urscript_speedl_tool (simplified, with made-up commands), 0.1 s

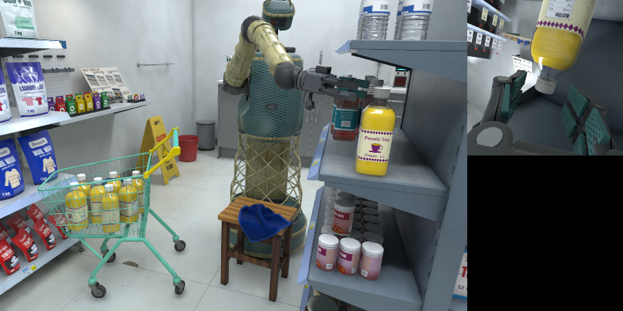R 343 87 927, 74 10 -66, 67 0 75, 66. Base. Camera 1195, 1 29 96, 100 -2 0

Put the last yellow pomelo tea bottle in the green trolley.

speedl(in_tool([0.000, 0.001, 0.018, 0.00, 0.00, 0.00]), a=5)
rq_move(105)
set_base([0.000, 0.000, 0.00])
